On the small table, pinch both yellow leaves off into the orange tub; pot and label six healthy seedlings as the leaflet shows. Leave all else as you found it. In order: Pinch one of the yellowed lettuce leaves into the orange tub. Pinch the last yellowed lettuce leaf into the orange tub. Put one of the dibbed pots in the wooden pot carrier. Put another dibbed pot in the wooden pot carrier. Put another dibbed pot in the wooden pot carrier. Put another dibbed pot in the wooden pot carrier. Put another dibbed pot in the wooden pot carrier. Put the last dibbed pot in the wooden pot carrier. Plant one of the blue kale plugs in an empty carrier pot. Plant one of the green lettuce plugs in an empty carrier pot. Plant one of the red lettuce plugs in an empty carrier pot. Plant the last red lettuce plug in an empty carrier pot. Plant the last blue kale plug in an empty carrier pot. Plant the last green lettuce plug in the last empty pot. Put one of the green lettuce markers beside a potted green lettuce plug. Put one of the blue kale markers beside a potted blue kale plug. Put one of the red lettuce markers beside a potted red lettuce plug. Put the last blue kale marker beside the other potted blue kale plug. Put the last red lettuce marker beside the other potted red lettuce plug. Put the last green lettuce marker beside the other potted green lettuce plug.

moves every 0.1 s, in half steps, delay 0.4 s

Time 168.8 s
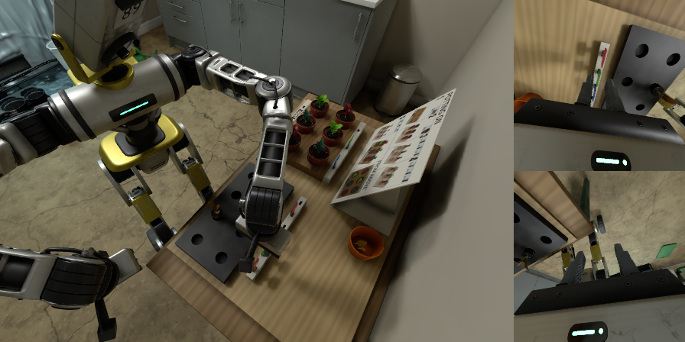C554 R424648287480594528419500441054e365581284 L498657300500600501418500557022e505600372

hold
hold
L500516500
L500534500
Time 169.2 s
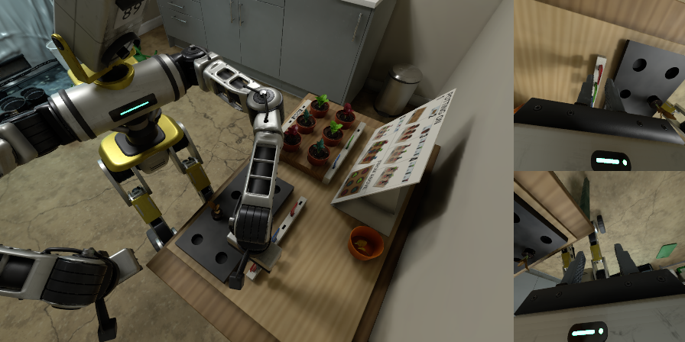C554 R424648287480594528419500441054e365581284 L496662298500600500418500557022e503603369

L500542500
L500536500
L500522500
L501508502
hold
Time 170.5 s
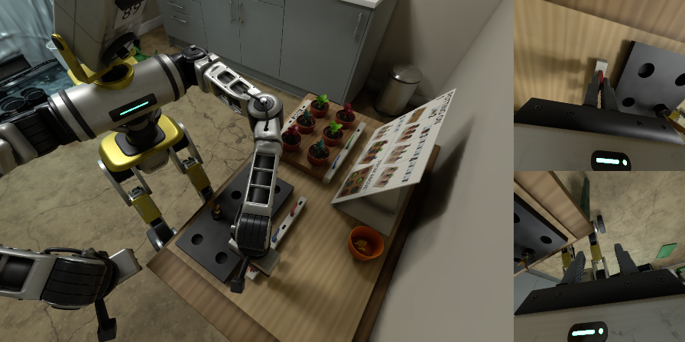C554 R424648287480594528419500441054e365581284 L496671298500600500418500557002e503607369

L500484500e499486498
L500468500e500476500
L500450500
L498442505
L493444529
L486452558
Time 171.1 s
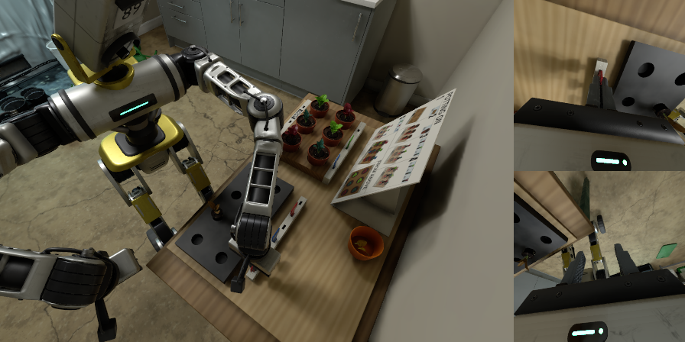C554 R424648287480594528419500441054e365581284 L496669298500600500418500557002e503604369

L481462586
L478468601
L479472607
L486472608
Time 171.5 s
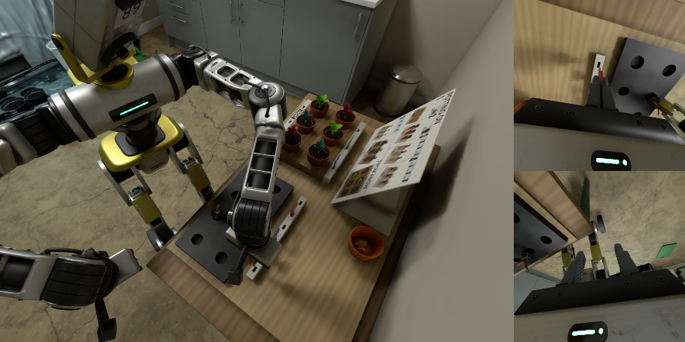C554 R424648287480594528419500441054e365581284 L495657302500600500418501557002e508597375

L496474609
L503474610
L514472609e526484598
L523472606
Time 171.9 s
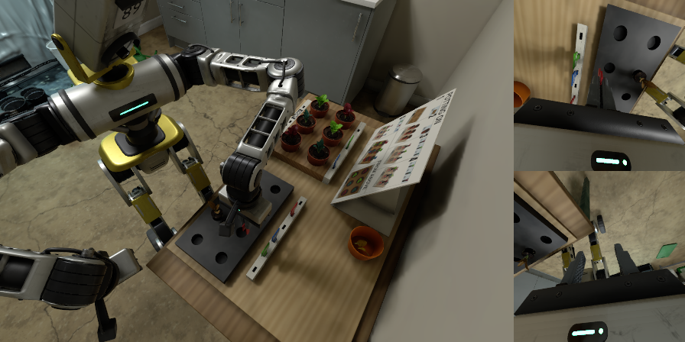C554 R424648287480594528419500441054e365581284 L490650324501600499418501557002e519592393

L534474604
L542476602
L546478600
L550484600
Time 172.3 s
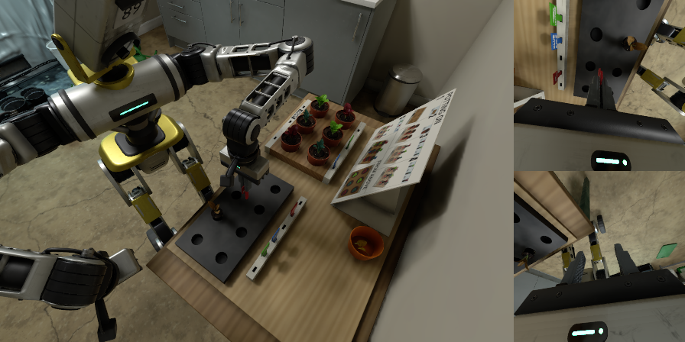C554 R424648287480594528419500441054e365581284 L492644347500600499418501557002e525590415

L548492601
L546502602
L542512602
L537522605
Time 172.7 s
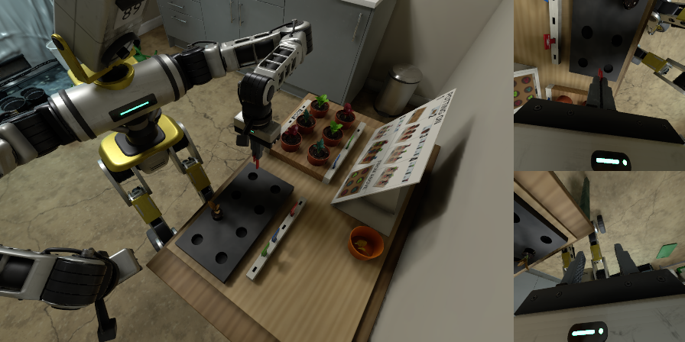C554 R424648287480594528419500441054e365581284 L500639370500600499418501557002e524594441

L531536604
L527546599
L520558591e420548582
L516566580e421546568
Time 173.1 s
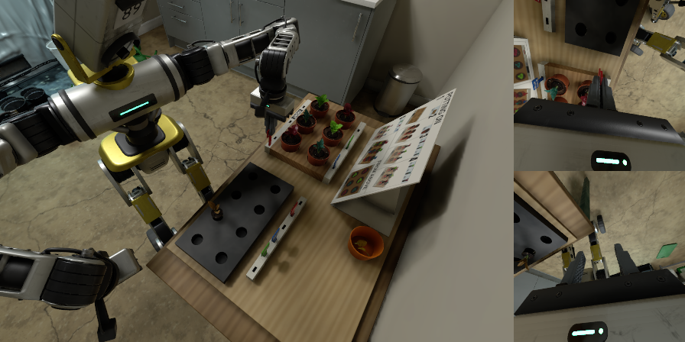C554 R424648287480594528419500441054e365581284 L509640392500600499418500557002e515604465

L509560550502502499500
L503550523
L503530505
L500516500
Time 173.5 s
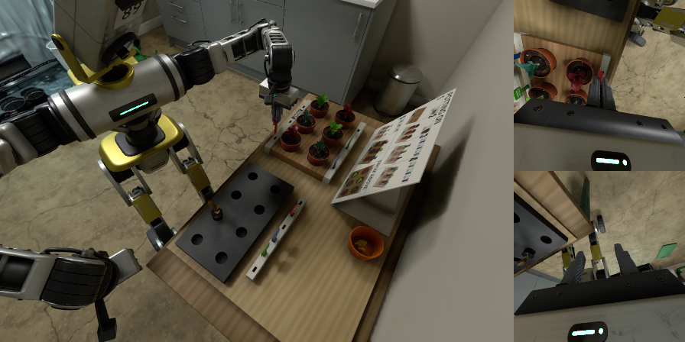C554 R424648287480594528419500441054e365581284 L514651413500600499418500557002e498615483

hold
hold
hold
hold
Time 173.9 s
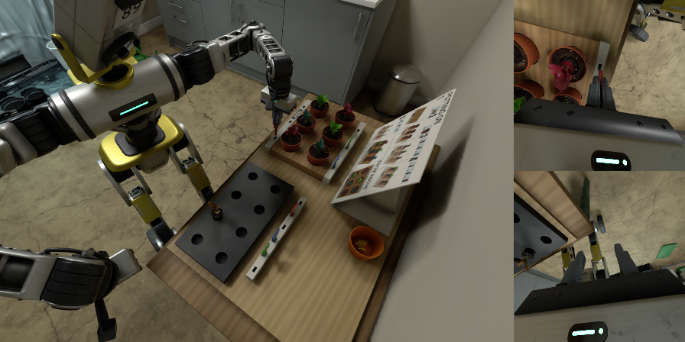C554 R424648287480594528419500441054e365581284 L515660418500600500419500558002e494615486

hold
L500502500
L499508503
L499510503498498501500
L498510501
L500512500500500500500
L500512500
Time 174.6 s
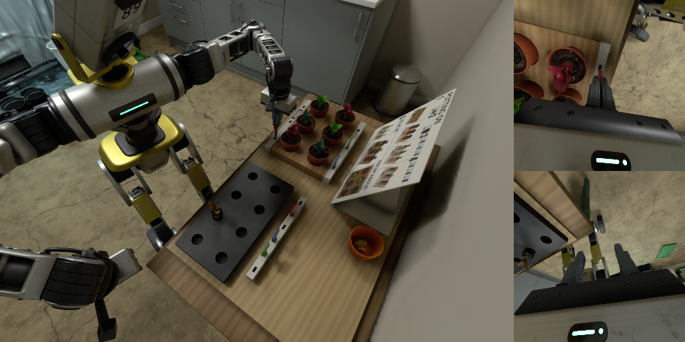C554 R424648287480594528419500441054e365581284 L515661418500600500419500558002e494615486

L500510500
L500510500
L500512500
L500512500
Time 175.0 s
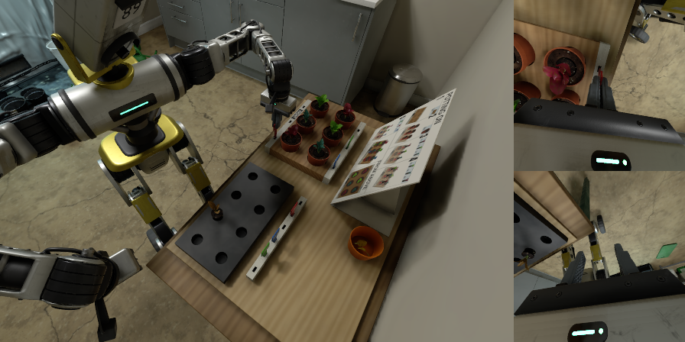C554 R424648287480594528419500441054e365581284 L515664418500600500418500558002e493615487

L500512500
L500512500
L500510500
L500508500
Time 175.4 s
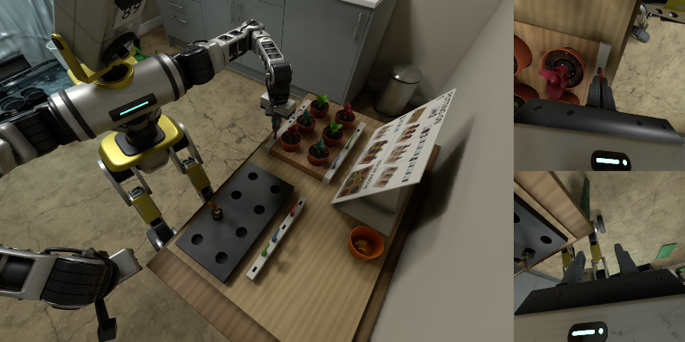C554 R424648287480594528419500441054e365581284 L515666418500600500418500558002e493615487

hold
L500502500500500500514
L500500500
hold
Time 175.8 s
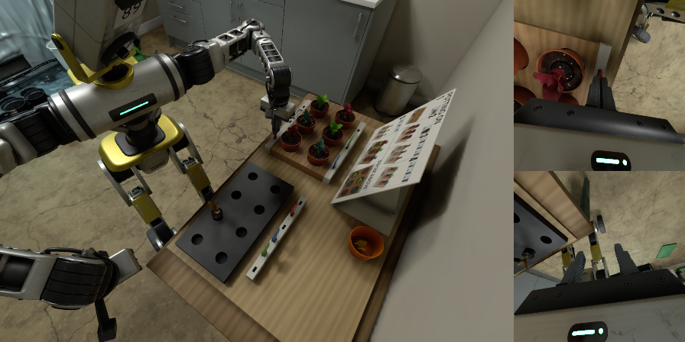C554 R424648287480594528419500441054e365581284 L514668418500600500418500558002e493615487

hold
hold
hold
L500468500e500510500
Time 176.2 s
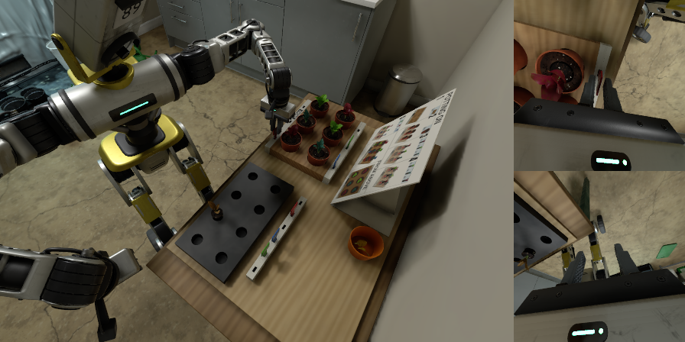C554 R424648287480594528419500441054e365581284 L515669418500600500418500558016e493615487

L499436498
L499420485
L498418467500500500506
L498420446
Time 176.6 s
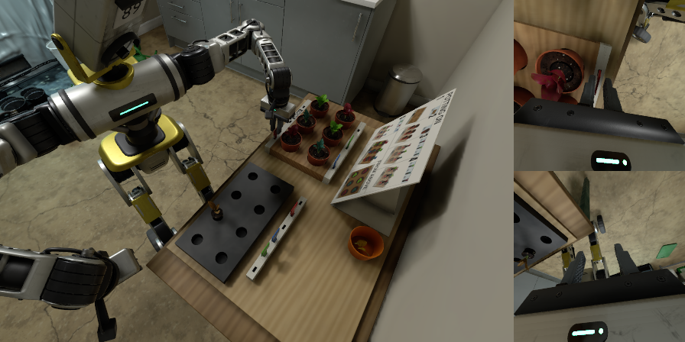C554 R424648287480594528419500441054e365581284 L514668418500600500418500558016e493615487

L497426431
L495440416
L493458408
L494480401
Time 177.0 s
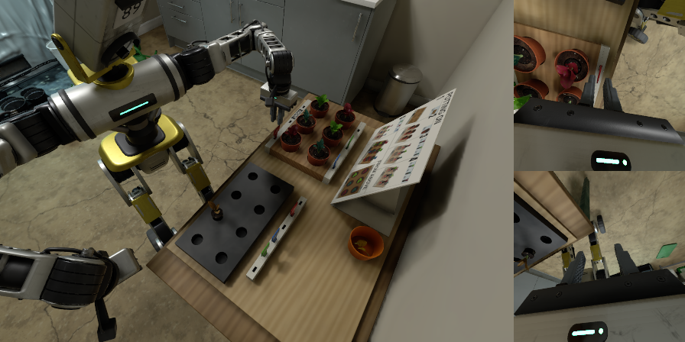C554 R424648287480594528419500441054e365581284 L514651413500600499418500557022e502612480

L495500398
L495518398500500500500e538464407
L494530401
L494534401
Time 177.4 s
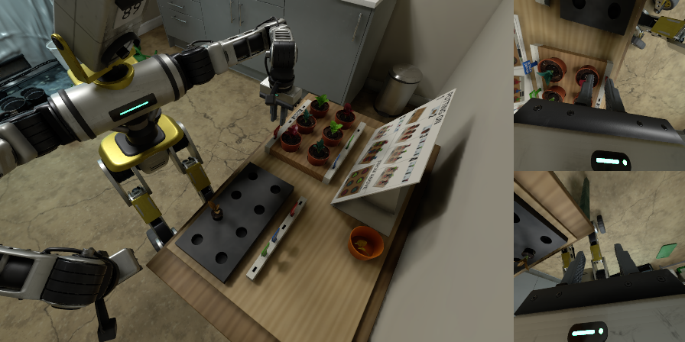C554 R424648287480594528419500441054e365581284 L514639395500600500418500557022e517602462

L495538403
L497538402
L497536402
L496530400
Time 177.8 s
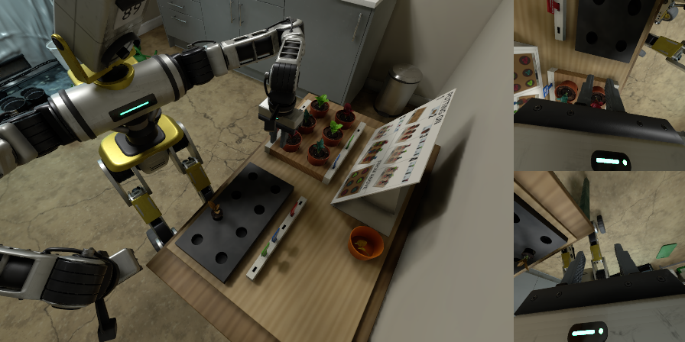C554 R424648287480594528419500441054e365581284 L513643373500600501418500557022e525596440

L495524398
L496516397e481498403
L496512397e474500402
L497518402e470506412
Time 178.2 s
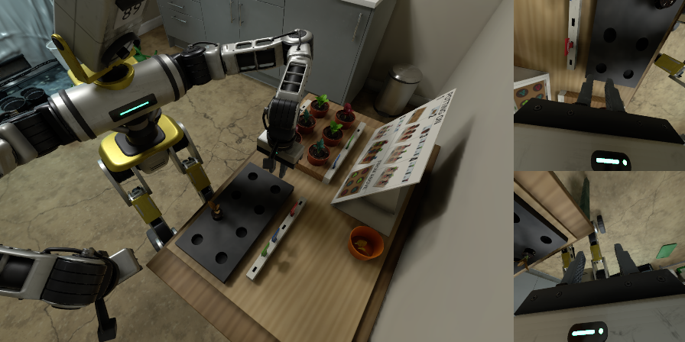C554 R424648287480594527419500441054e365581284 L512651351500600501418499557022e526596418

L497530415
L500538445
L502540478
L504526495
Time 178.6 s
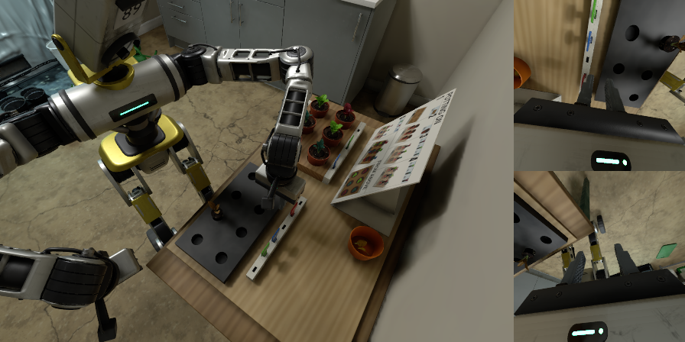C554 R424648287480594527419500441054e365581284 L511654329500600501418499557022e521597397

hold
hold
hold
L502516499
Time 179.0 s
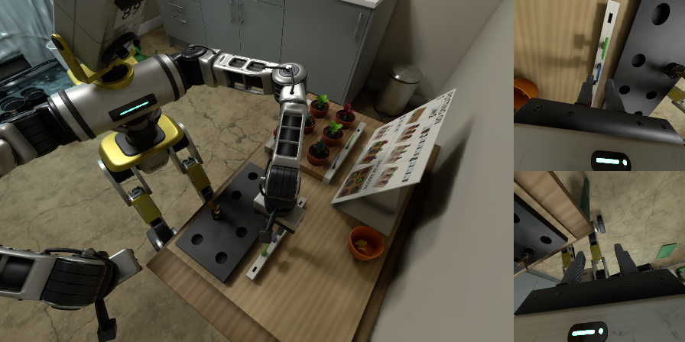C554 R424648287480594528419500441054e365581284 L510662319500600500418500557022e518600390

L504534498
L504542498
L502538499
L498524501
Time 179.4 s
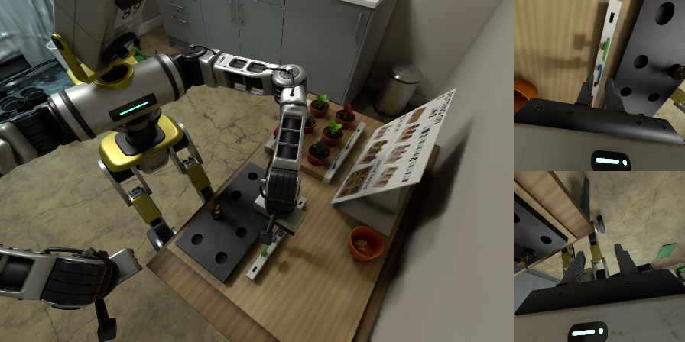C554 R424648287480594528419500441054e365581284 L511663319500600500418500557022e518601390

hold
hold
hold
L502498499500500500478
